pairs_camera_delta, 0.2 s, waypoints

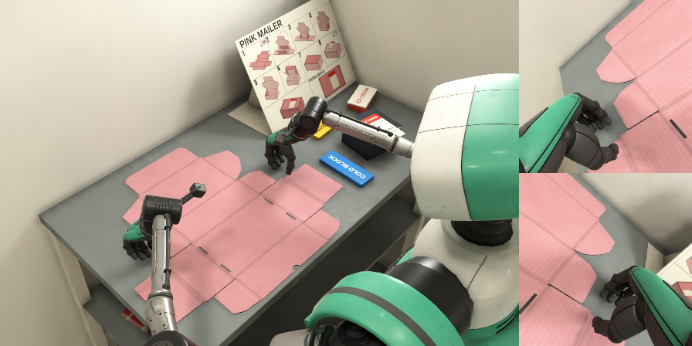R 60 -15 1439, 9 80 59, -72 -36 60, 31, tips 15 24 124, 21 70 125, 4 70 125, -12 71 122, -27 73 109. L -226 182 1204, 11 80 59, 71 35 -61, 31, tips 15 -24 124, 21 -70 125, 4 -70 125, -12 -71 122, -28 -73 109. Base. Camera 983, 0 -74 -67

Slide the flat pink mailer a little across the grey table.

R: position x=+0 y=+6 z=+4 rotation rx=+0.1 ry=+0.0 rz=+0.0 grip=-1 thumb thumb_x=+0 thumb_y=+0 thumb_z=+0 index index_x=+0 index_y=+0 index_z=+0 middle middle_x=+0 middle_y=+0 middle_z=+0 ring ring_x=+0 ring_y=+0 ring_z=+0 little little_x=+0 little_y=+0 little_z=+0 | L: position x=-1 y=+14 z=+14 rotation rx=+0.5 ry=-0.3 rz=+0.2 thumb thumb_x=+0 thumb_y=+0 thumb_z=+0 index index_x=+0 index_y=+0 index_z=+0 middle middle_x=+0 middle_y=+0 middle_z=+0 ring ring_x=+0 ring_y=+0 ring_z=+0 little little_x=+0 little_y=-1 little_z=+0 | base forward=+0 left=+0 turn_left=+0.0
